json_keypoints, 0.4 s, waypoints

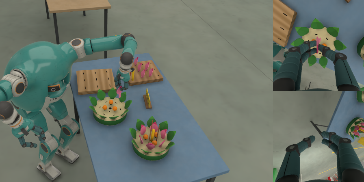R 463 -402 1011, 27 30 -91, 22 90 36, 17, tips 0 -18 146, 12 16 146, -12 17 146. L 470 200 947, -15 2 -99, 97 -20 -15, 0, tips 0 7 145, 12 -11 146, -12 -11 146. Base. Camera 1225 -843 2024, -40 65 -65, 81 58 8
{"right": {"points": [430.0, -438.6, 1121.1, 458.3, -419.2, 1004.6, 466.7, -385.5, 1018.2], "thumb": [0.0, -17.8, 145.9], "index": [11.5, 16.3, 146.4], "middle": [-11.5, 16.8, 146.2]}, "left": {"points": [488.1, 197.2, 1065.2, 480.4, 198.2, 945.0, 460.6, 202.2, 948.1], "thumb": [0.0, 6.9, 144.6], "index": [11.5, -10.8, 146.4], "middle": [-11.5, -10.6, 146.2]}, "base": [0.0, 0.0, 0.000]}

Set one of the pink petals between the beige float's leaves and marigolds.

{"right": {"points": [429.9, -438.8, 1120.8, 458.2, -419.3, 1004.4, 466.6, -385.6, 1018.0], "thumb": [0.0, -17.0, 145.9], "middle": [-11.5, 16.9, 146.2]}, "left": {"points": [512.1, 107.0, 1029.1, 504.9, 111.4, 909.0, 487.2, 120.2, 912.0], "thumb": [0.0, -1.6, 140.7], "index": [11.5, -3.7, 143.8], "middle": [-11.5, -3.6, 143.6]}, "base": [0.0, 0.2, 0.000]}
